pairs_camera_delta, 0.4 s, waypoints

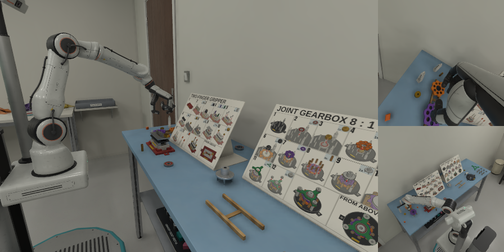R -168 -74 1302, -3 97 25, 96 -5 28, 23, tips 24 35 155, 24 98 156, 9 61 105, -14 57 94, -30 56 84. Base. Camera 387, -1 -96 -26

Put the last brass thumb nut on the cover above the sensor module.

position x=-11 y=+38 z=+56 rotation rx=+1.0 ry=+8.3 rz=+0.3 thumb thumb_x=+0 thumb_y=+0 thumb_z=+0 middle middle_x=+0 middle_y=+0 middle_z=+0 ring ring_x=+0 ring_y=+0 ring_z=+0 little little_x=+0 little_y=-1 little_z=-1 | base forward=+0 left=+0 turn_left=+0.0
